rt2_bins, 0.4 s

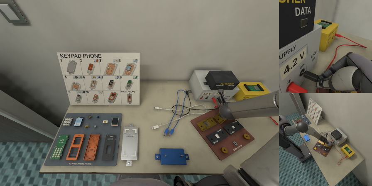R 465 -473 41, 62 0 -79, -1 -100 0, 0, tips 10 35 105, 14 45 106, 5 37 62, -8 34 55. Base. Camera 121 -3 587, 61 0 -79, 0 -100 0

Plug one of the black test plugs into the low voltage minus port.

0 133 130 128 128 128 128 255 129 134 125 129 122 124 128 128 126 128 128 127 128 128 128
